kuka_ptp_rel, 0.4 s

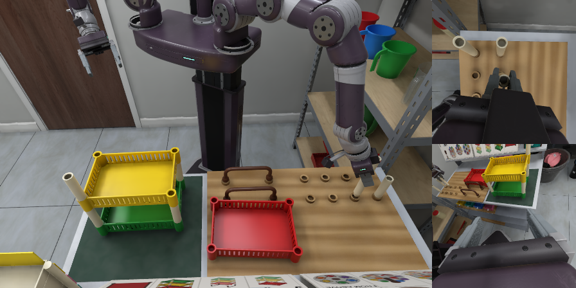R joints 53 16 39 128 69 53 3, 281 -203 325, 41 70 -59, 82 -56 -9, 94. L joints 75 68 15 78 72 -18 -37, 134 707 116, -18 46 -87, 93 37 0, 23. Torso joints 891. Base. Camera 813 590 803, -59 -38 -71, -52 86 -3

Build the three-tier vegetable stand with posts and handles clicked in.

R: PTP_REL {A1 -0.10, A2 -0.09, A3 0.04, A4 0.07, A5 0.13, A6 -0.03, A7 -0.05}
L: PTP_REL {A1 -7.29, A2 -15.17, A3 9.28, A4 10.31, A5 -9.66, A6 -2.20, A7 11.70}
L: GRIP(0.0)
